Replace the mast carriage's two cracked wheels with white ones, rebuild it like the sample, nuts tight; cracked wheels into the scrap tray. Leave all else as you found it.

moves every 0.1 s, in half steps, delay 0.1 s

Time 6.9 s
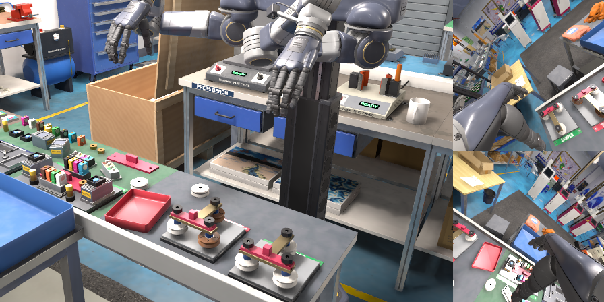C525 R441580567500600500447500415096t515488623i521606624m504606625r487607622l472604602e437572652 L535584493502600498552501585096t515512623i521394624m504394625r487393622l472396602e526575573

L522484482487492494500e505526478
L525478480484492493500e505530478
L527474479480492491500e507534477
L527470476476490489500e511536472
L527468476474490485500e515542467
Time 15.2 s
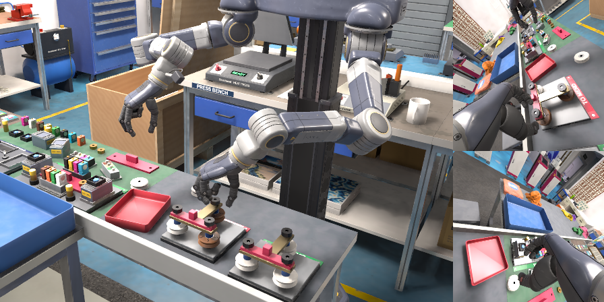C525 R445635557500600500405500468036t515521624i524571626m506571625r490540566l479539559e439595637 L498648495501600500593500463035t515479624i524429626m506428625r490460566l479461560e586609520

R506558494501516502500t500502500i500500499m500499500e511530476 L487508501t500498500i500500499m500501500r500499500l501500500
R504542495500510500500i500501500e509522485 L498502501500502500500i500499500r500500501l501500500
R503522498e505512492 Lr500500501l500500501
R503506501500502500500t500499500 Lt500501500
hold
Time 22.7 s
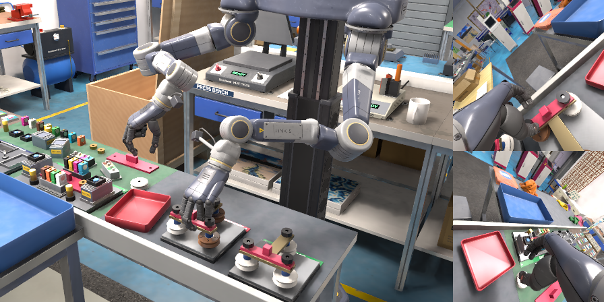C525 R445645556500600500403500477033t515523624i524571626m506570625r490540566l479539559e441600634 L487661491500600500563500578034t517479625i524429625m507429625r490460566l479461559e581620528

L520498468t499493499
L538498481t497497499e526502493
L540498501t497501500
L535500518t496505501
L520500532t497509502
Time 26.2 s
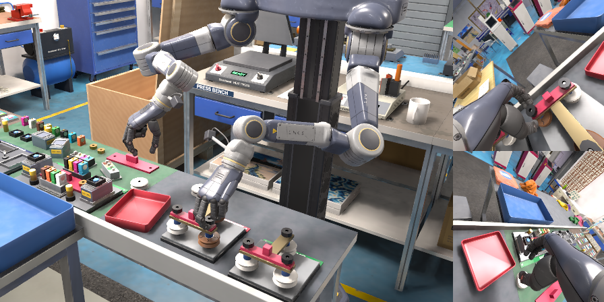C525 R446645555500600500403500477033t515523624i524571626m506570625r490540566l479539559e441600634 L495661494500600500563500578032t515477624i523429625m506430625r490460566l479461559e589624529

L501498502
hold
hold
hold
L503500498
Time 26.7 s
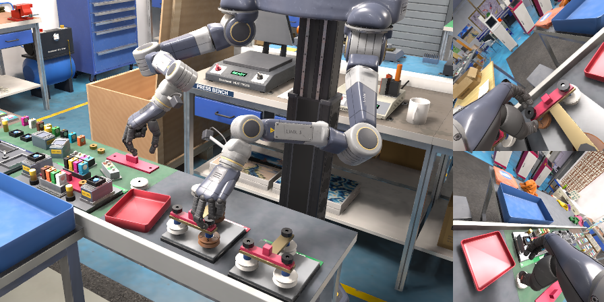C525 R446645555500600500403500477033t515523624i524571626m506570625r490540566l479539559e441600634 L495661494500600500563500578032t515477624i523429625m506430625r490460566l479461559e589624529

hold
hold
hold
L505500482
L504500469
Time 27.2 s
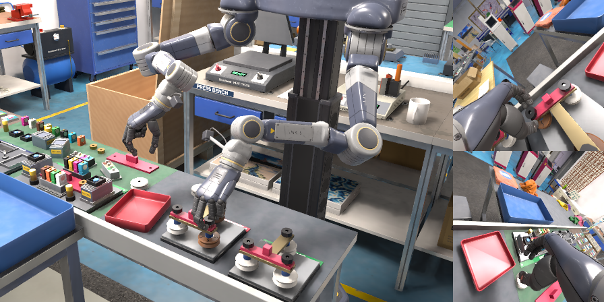C525 R446645555500600500403500477033t515523624i524571626m506570625r490540566l479539559e441600634 L496661492500600500563500578032t515477624i523429625m506430625r490460566l479461559e589623529

L483500492m500499500
L463498528t499498500
L479498549t502495500
L512498545t504492500
L545500507t502497500e540514503
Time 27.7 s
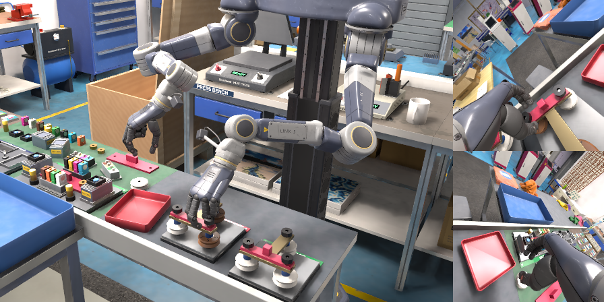C525 R445645555500600500403500477033t515523624i524571626m506570625r490540566l479539559e441600634 L494661498500600500563500577033t515476625i523429625m506428625r490460566l479461559e587625530

L556498469t501500500
L528500451t500501500m500504500
L487500461m500502500
L456498497
L452498533
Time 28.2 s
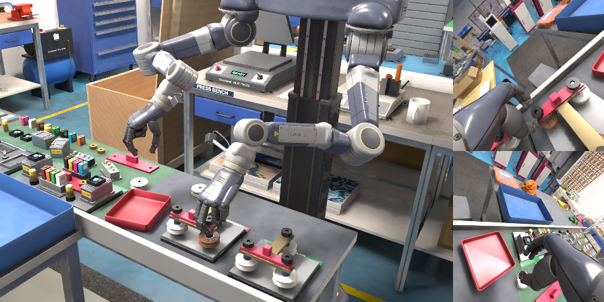C525 R446645555500600500403500476033t515523624i524571626m506570625r490540566l479539559e441600634 L494662491500600500563499578037t509482625i523429625m506429625r490460566l479461559e587622528

L477498550
L511498547t508493500e515514509
L546500506t502497500e540514503
L557498467t500499500e542508499
L528500451e514492491
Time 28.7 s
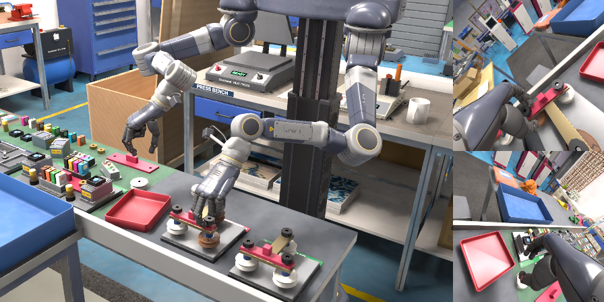C525 R445645556500600500403500477033t515523624i524571626m506570625r490540566l479539559e441600634 L499661493500600500563500578033t515477625i524427625m506429626r490460566l479461559e592625530

L489500460
L457498496i500501500
L452498533
L477498550
L511498547t508493500
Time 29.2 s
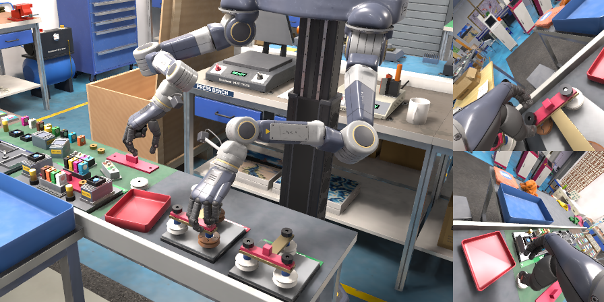C525 R445645555500600500403500477033t515523624i524571626m506570625r490540566l479539559e441600634 L492661497500600500563500578034t514478625i524429625m506429625r490460566l479461559e586623529

L545500507
L557500467t501500500e543506497
L528500451e515488486
L489500460e478478483
L457498496e459480491
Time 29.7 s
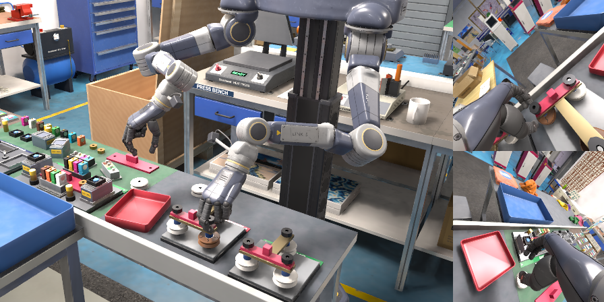C525 R446645555500600500403500477033t515523624i524571626m506570625r490540566l479539559e441600634 L497661490500600500563500578033t515477625i524429625m506429625r490460566l479461559e590623528

L452498533e458488501
L477496550
L511498547t507493499
L545502507t502497499
L556498469t500499500
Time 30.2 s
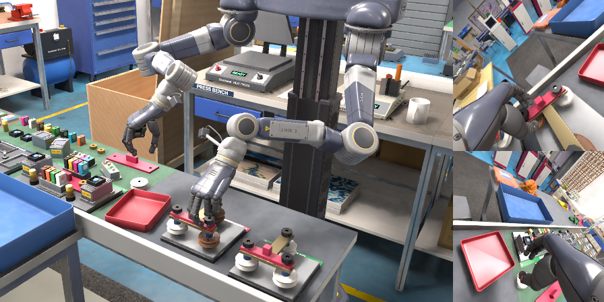C525 R445645556500600500403500477033t515523624i524571626m506570625r490540566l479539559e441600634 L496661496500600500563500577034t516477624i524429625m507426626r490460566l479461559e589625530

L527496471
L487494491
L477494505i500503500
Li500501500
hold
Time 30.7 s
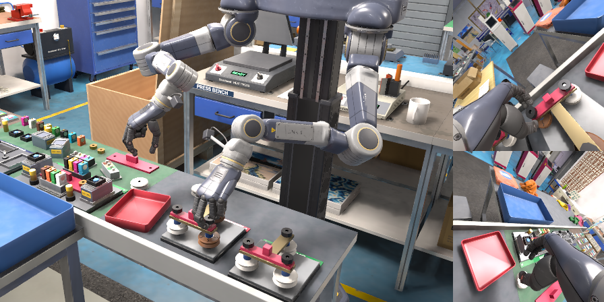C525 R445645555500600500403500477033t515523624i524571626m506570625r490540566l479539559e441600634 L495661494500600500563500578032t515477625i524430626m506429625r490460566l479461559e589624530

L503498501
Lt500495500i500505500m500505500
Lt500494500
Li500505500m500505500
Lt500495500i500506500m500505500
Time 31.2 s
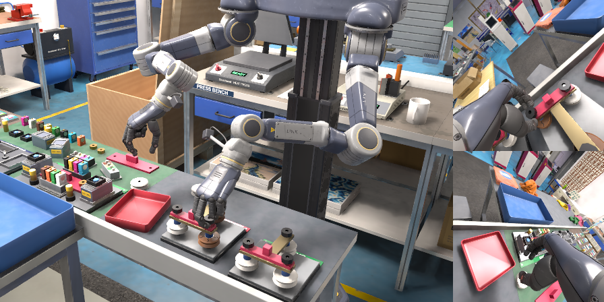C525 R446645555500600500403500477033t515523624i524571626m506570625r490540566l479539559e441600634 L495660494500600500563500578023t515472625i524435625m506434625r490460566l479461559e589624530

Lt500500499i500505500m500505500
Li500501500m500506500
Lt500494498i499502499m500502499
Lt501485497i499505498m500504498r500500498l500500498
L504500502500492500500t501483496i499506498m500504497r500500497l501500497
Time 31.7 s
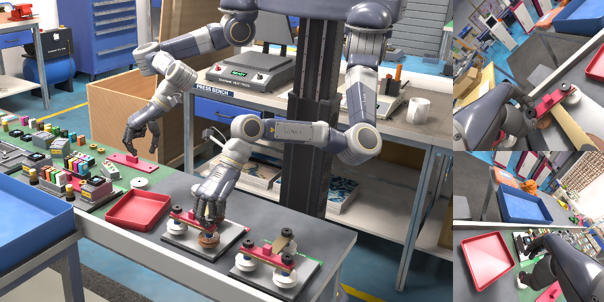C525 R445645555500600500403500477033t515523624i524571626m506570625r490540566l479539559e441600634 L495660494500600500563500578020t515472624i524437625m506437626r490460566l479461559e589624529

L504500502500456500500t501486496i499506498m500505497e471494502
L501498502500424500500i499507498m499507497r500500497l501499497
L501494502500442500500i499508498r500500497
L501490502t501485496i499509498m499508497l500500498
Lt501484496r499500497l500500498
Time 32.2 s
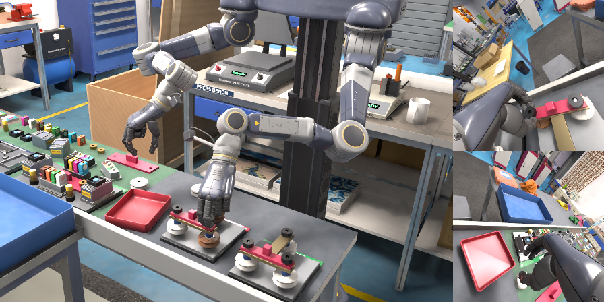C525 R445645555500600500403500477033t515523624i524571626m506570625r490540566l479539559e441600634 L495660494500600500528500596018t515470624i524437626m506437625r491460561l479460555e581623531

L503494501i498509497l500500498
Lt502483495m500508497r500499497l500499498
Ll500499498
L503498501
L504486502t502484495i499508497r500499498
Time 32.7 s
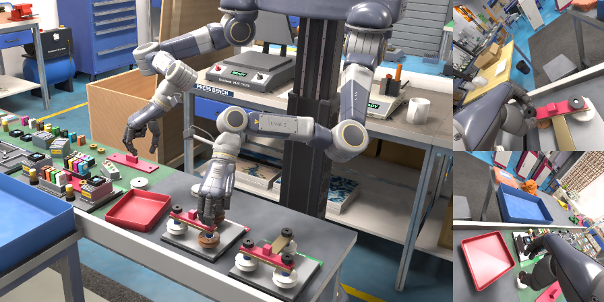C525 R445645555500600500403500477033t515523624i524571626m506570625r490540566l479539559e441600634 L495659494500600500528500596018t515470624i524438625m506437625r491459558l479459552e581622531

R503498498 L509472504498502501500
R514500482 L529474508498510501500t502485496i499508498r499499499l500499499
R528504461 L553486514500520500500
R543506437 L579502521502536499500e592532511
R552508418 L599516525502548499500r500499499e617542528
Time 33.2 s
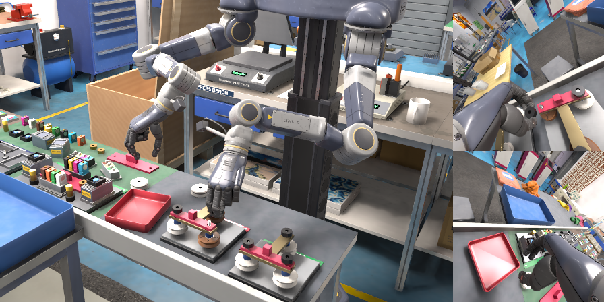C525 R450646547500600500403500477033t515523624i524571626m506570625r490540566l479539559e443601624 L506655497500600500543500590018t515470624i524438626m506437625r490458556l478458551e593627531

R559510406e536496395 L608524529500558500500m500507498e626546551
R561510402e544492394 L610528532500562500500i498507498e623540567
R561510402e555492399 L609528535502564499500e612526573
R559510406e562492407 L608528533502564499500t501486496m500507497e600514572
R552510418e560492422 L604532529500560500500e586502566
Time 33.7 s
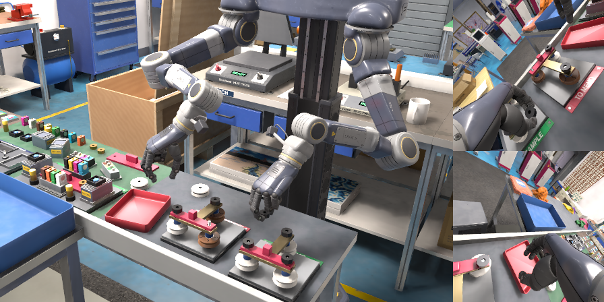C525 R467650520500600501403500477033t515523624i524571626m506570625r490540566l479539559e456599596 L535663506500600500585500552018t515470624i523437626m506437626r490457556l478458551e625636550

R542512431e556494439 L598538528500554500500
R531514448e548498453 L584544525502544499500
R523514465e536502470 L569552520502532499500
R511508484e520500483 L549558514501520497500
L528556511501512497500
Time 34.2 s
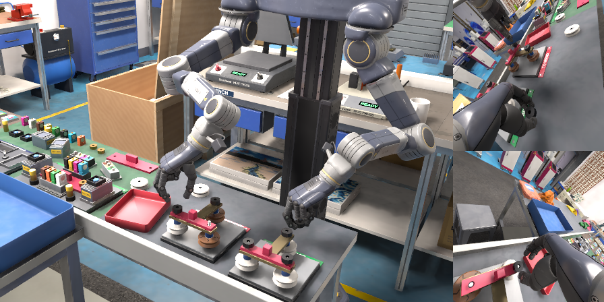C525 R475653507500600501403500477033t515523624i524571626m506570625r490540566l479539559e467598584 L556676511499600500598501518018t515470624i523437626m506437625r490457556l478458551e639636565

L513544506
L505532504
L502516503
L501504502
hold
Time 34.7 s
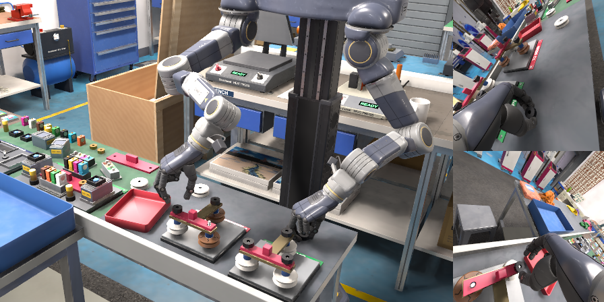C525 R474653507500600500403500477033t515523624i524571626m506570625r490540566l479539559e467598585 L557683512500600500599500516018t515470624i523437626m506437625r490457556l478458551e639636567

hold
hold
hold
R499500503
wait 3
R498516504
R496532505
R498534504
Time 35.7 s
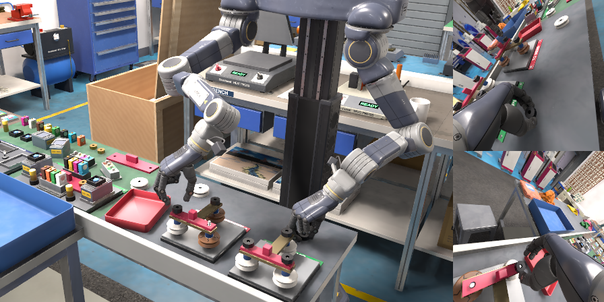C525 R474657508500600501403500477033t515523624i524571626m506570625r490540566l479539559e467600585 L557683512500600500599500516018t515470624i523437626m506437625r490457556l478458551e639636567

R498526501
R499516503
hold
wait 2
Rt500505500i500494500m500495500 Lt500493499i500504499m500504499
Lt500499500i500501500m500501500
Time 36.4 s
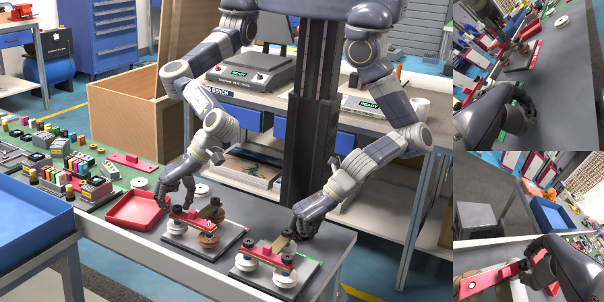C525 R474661508500600500403500477033t515523624i524571626m506570625r490540566l479539559e468602585 L557683512500600500599500516018t515470624i523437626m506437625r490457556l478458551e639636567

Ri500494500m500495500 Lt500502500i500498500m500498500
Rt500499500i500494500m500495500 Lt500503500i499497500m500497500
Ri500494500m500495500 Lt500504500i499496500m500496500
Ri500494500m500495500 Lt500506500i500493500m500494500r500501502l500501501
Ri500499500m500494500 Lt500507500i500492500m500494500r500502506l501503503
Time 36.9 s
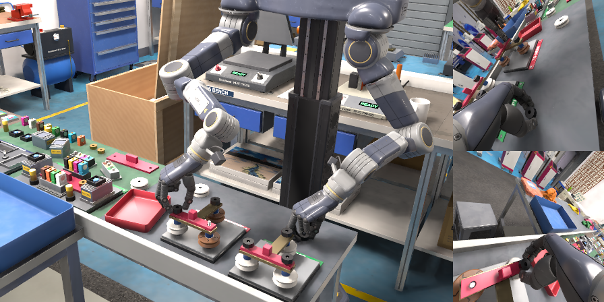C525 R474661507500600500403500477022t515524624i524561626m506561625r490540566l479539559e468602585 L557683512500600500599500516026t515474624i523433626m506432626r490458556l478458551e639636567

Rm500495500 Lt500506500m500494500r500501505l500501504
Rt500502500i500498499m500499500 Lt500505500i501495500r500501503l500501503
Rt501512498i499492498m499496498r500500499l500500499 Lm500498500r500501505l500499504
Rt502519495i498489496m499492495r500500497l501500497 Lt500502500i501499500r500501505l501501505
Rt501516496i498491497m499492496 Lt500496499i500502499m500501499
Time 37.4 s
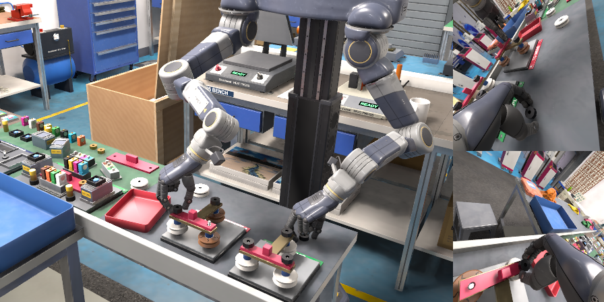C525 R474661507500600500403500477019t515525624i524560626m506559626r490540565l478539559e468602585 L557683512500600500599500516038t515480624i524427626m506427625r490460563l478460556e639636567

Rt502518495i498489497m500491496r500500497 Lt501487498i499506499m500505499r500499500l501501501
Rt503520494i498488496m500491495r500500497l501500498 Lt502478495i499511498m499510497r500500497l500500497
Rl501500498 Lt503472491i498514497m499513496r500500497l501500497
Rr500500497l500500498 Lt499508502i501497501m500497501r500500502l500500502
R501498502500480500500t503520494m499491496r500500497l500500498 L499488503t499513503r500500502l500500502
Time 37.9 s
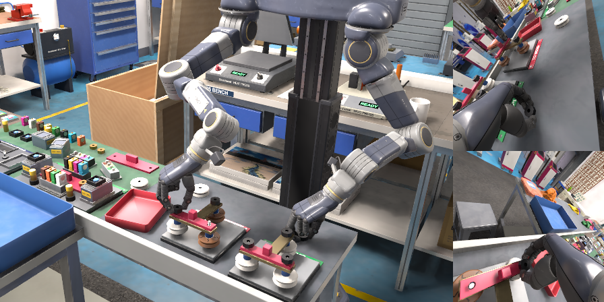C525 R474661507500600500403500477017t514527624i524559626m506558625r490540561l479539555e468602586 L557683512500600500599500516018t516466622i523433624m506433624r490460563l479461556e639636567

R501498502500446500500e457498537 L499470503t498515503i501495501m501495502
R501498502499422498500t503521493i497487495m499490495r500501498l500501498 L494456506500504500500t499507501m500498501r500500501l500500501
R501498502499414498500t501524492i497485494e441496561 L484450512500512500500t500501500i500499500
R501500502500414500500t498527490i497482493m500491495 L468446520500526500500t500497500i500501500m500501500
R503498501500414500500t495527490i497480492r499501499l500501499e456488554 L448444530500542500500
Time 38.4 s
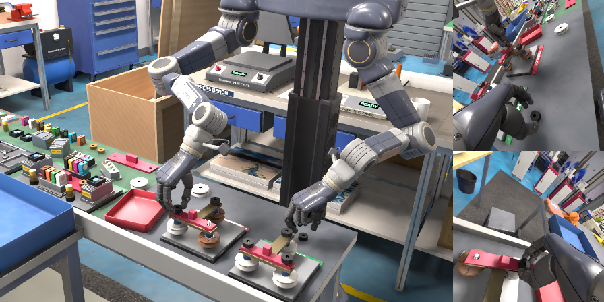C525 R473661508500600500433500426016t521528624i523561626m505556624r490540558l479540552e454601599 L555673513500600500600500509035t515479625i524428625m506429626r490460566l479461559e639634560

R504500502500416500500 L436448538500556500500t500498500
R503500505502416499500m500489494l500501499e473486536 L434456542500562500500
R499500506501434497500r500501499l500501499e479476520 L440462540501558502500
R499500506499468498500 L447468536501550502500
R500500507500492500500 L454478529500538500500
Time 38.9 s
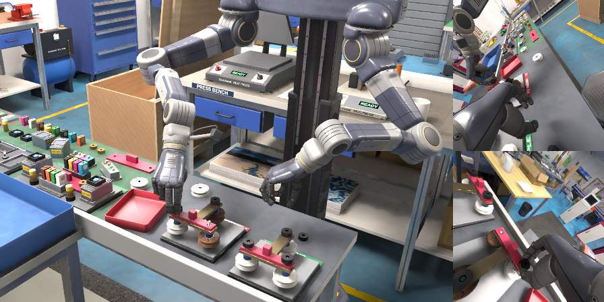C525 R474661507500600499497499400017t515528624i523561626m507559625r490542556l478542551e448597607 L537660524500600500589500455032t515477625i524430625m506429626r490460566l479461560e628625537

Ri498481493r500502499 L464488522500526500500
L477496517500516500500
L490498511
hold
hold
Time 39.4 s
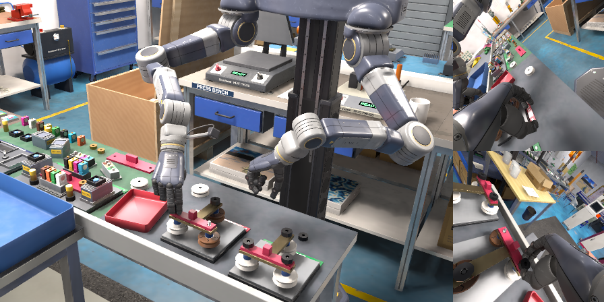C525 R474661507500600499497499400016t514529624i525560626m507559625r490543556l478542551e447597607 L531659527501600500582500443032t515477625i524430625m506429626r490460566l479461560e622623532

hold
R497500507
hold
L500498504
Rt503525491m498486494 L499498506
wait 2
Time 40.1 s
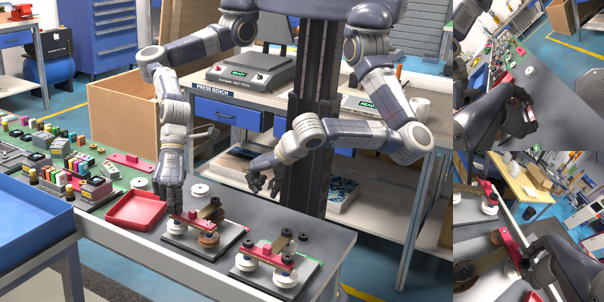C525 R474661507500600499497499400016t513529624i525560626m506559625r490543556l478542551e447597607 L531659527500600500582500443032t515477625i524430625m506429626r490460566l479461560e622623532

R497500507
R499498503500500500500
Rt504526491i496481492m500486493
R500498504
hold
Rt504524492i497484493m499488494
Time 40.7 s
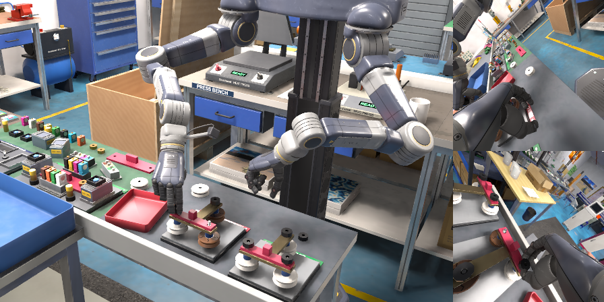C525 R474661507500600499498499400016t514528624i524560626m507559625r490543556l478542551e448597607 L531659527500600500582500443032t515477625i524430625m506429626r490460566l479461560e622623532

Rt502511498i498493498m499494498
Rt499500500i500501500m499500500
Rt500499500i499502500m500502500
Rt500498500i500503500m500503500
Rt500496499i500503499m500503499
Rt500493500i500510499m500510499r500499502l500499501
Rt501496500i499509499m500511499r500498506l501498505
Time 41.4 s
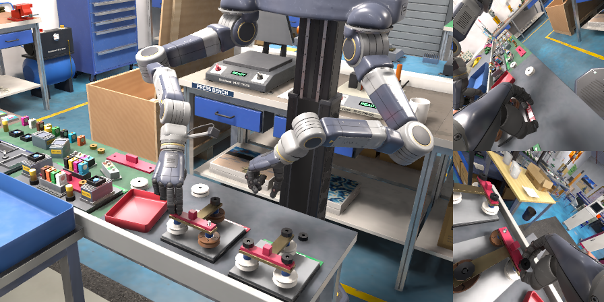C525 R474661507500600499498499400024t514524624i525564626m507563625r490543556l478542551e448597607 L531659527500600500582500443032t515477625i524430625m506429626r490460566l479461560e622623532

Rt501499501i499506500m500508500r500498504l500498504
Rt501502500i499501500m500502500r500497504l501498504
Rt501502500i500499500r500498504l500499504
R510498489501504502500
R522498474501506502500i500499500
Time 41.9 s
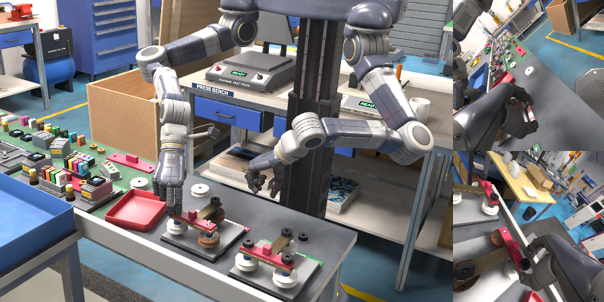C525 R474661507500600499497499400034t515523624i524571625m507572625r490539563l478539557e448597606 L531659527500600500582500443032t515477625i524430625m506429626r490460566l479461560e622623532

R511498484500506500500r500500502l501500502
R488498503
R468498506t501507499r500501501
R461498494500500500500t499507499r500501501
R470498479t498508499e507490484
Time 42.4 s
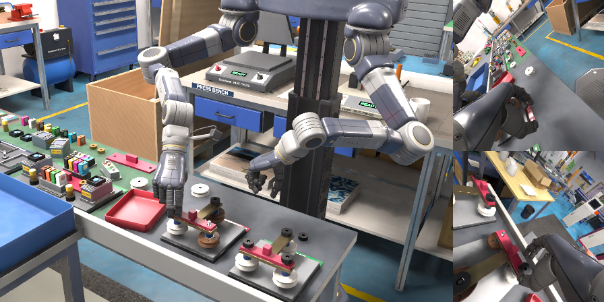C525 R473661505500600500494500400038t517518625i524571625m507571625r490540565l479539560e449597604 L531659527500600500582500443032t515477625i524430625m506429626r490460566l479461560e622623532

R486498466t498509499
R508498467
R527498476
R533498493t500499500
R535498511t501497501
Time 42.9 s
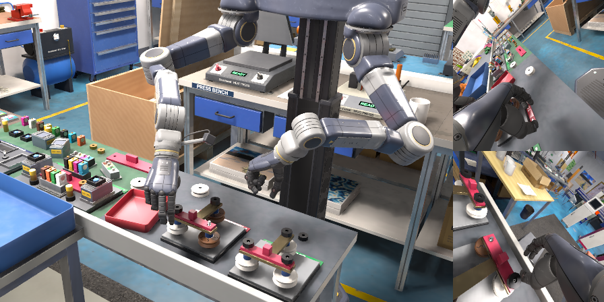C525 R473661497500600500494500400029t514527624i524571625m507571625r490540566l479539560e453596598 L531659527500600500582500443032t515477625i524430625m506429626r490460566l479461560e622623532

R526500526t501495501
R512502537t501494501
R491502539t500490501
R472500534t497488501e481494526 L499498503
R460500518t495489501e487494517
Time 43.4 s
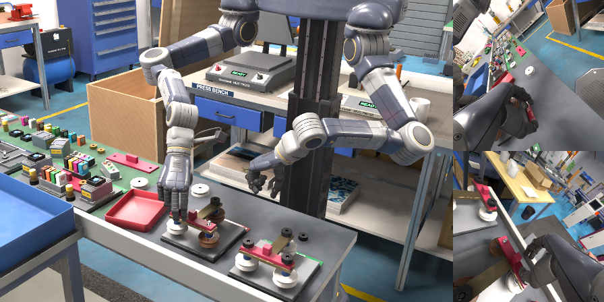C525 R477661503501600500494500400029t521527624i524571625m507571625r490540566l479539560e449596603 L531659527500600500582500443032t515477625i524430625m506429626r490460566l479461560e622623532

R454500498t492492501e498498504
R466500479t492499500e508498486
R484498467t494503500
R509498469t500505500
R527498476t502505500
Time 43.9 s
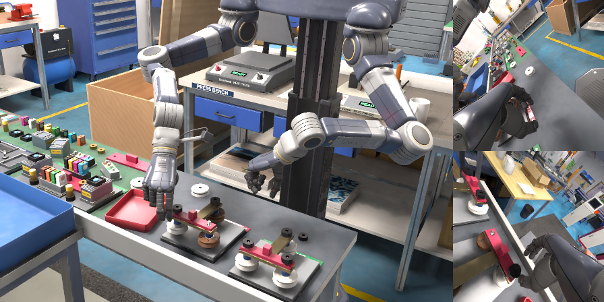C525 R470661498500600500494500400038t512519625i524571625m507571625r490540566l479539560e451596600 L531659527501600500582500443032t515477625i524430625m506429626r490460566l479461560e622623532

R535498492t503504500
R540498510t506504500
R533500529
R519504545t507495501
R485504540t504491501e482502528
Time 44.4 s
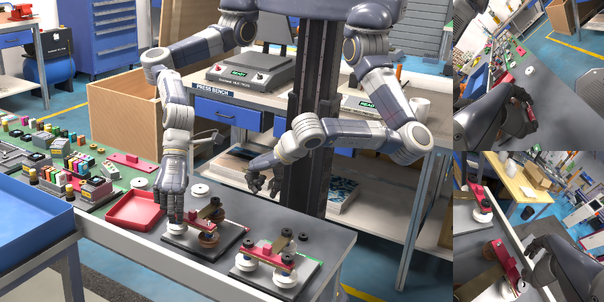C525 R477660500500600500494500400024t516532623i524571625m507571625r490540566l479539560e451596601 L531659527500600500582500443032t515477625i524430625m506429626r490460566l479461560e622623532

R446502527t500488501e483496525
R443502529t496490501e481500533
R458502545t492493501e475500544
R507502538t491500500
R557500516t495503500
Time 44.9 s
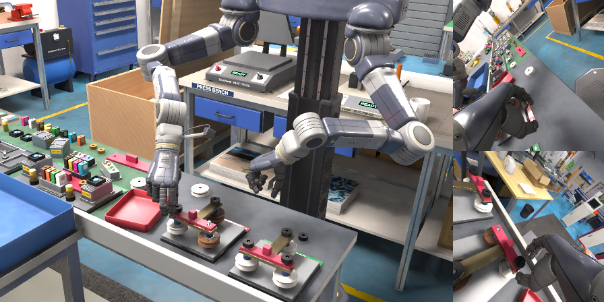C525 R471661509500600500493500400039t519518625i523572625m507571625r490540566l479539560e446596609 L531659527501600500582500443032t515477625i524430625m506429626r490460566l479461560e622623532

R560498486t496505500
R529498463i500496500
R483498468i500499500m500499500
R446500489e498494501
R444498502
